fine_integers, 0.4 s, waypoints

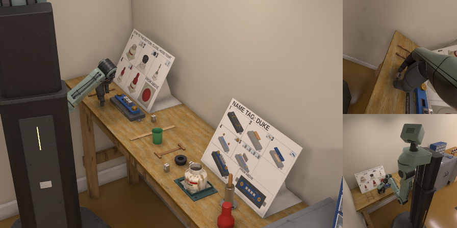R 301 -311 35, 0 0 -100, 100 6 0, 17, tips 19 30 148, 20 82 150, 8 52 89, -13 48 79. Base. Camera -2056 -41 1366, 83 -22 -52, -26 -97 0
30117,-31106,3520,21568,22840,3,1732,1947,3049,14844,1994,8197,15003,800,5184,8937,-1327,4834,7947,0,0,0

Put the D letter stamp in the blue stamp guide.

30088,-31167,3455,21554,22831,-11,1102,1947,3449,14844,2094,7697,15003,788,5201,8967,-1330,4847,7885,14,0,-3
